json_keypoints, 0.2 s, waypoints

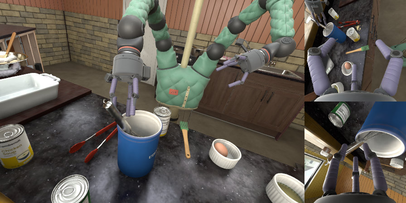R 821 -203 215, 62 16 -76, -78 11 -61, 45. L 507 114 280, 21 -82 -53, -98 -20 -7, 102. Camera 1132 -109 433, -87 -7 -49, -15 98 13
{"right": {"points": [745.6, -221.8, 306.5, 846.0, -206.4, 234.7, 795.2, -199.1, 194.8]}, "left": {"points": [481.9, 212.9, 343.3, 447.0, 101.9, 275.6, 566.2, 126.6, 283.6]}}

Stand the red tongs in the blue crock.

{"right": {"points": [745.4, -221.8, 306.1, 845.8, -206.4, 234.3, 795.0, -199.1, 194.3]}, "left": {"points": [482.1, 212.9, 343.2, 447.3, 101.9, 275.4, 566.4, 126.6, 283.6]}}
